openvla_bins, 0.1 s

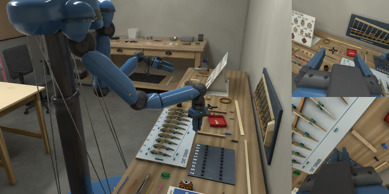R 277 170 1292, 2 92 39, 87 -21 45, 14. L 166 -189 1546, 95 32 7, -6 40 -92, 94. Base. Camera 752, -2 -92 -40

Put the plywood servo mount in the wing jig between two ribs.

128 128 128 128 128 128 39 128 128 128 128 128 128 255 130 132 128
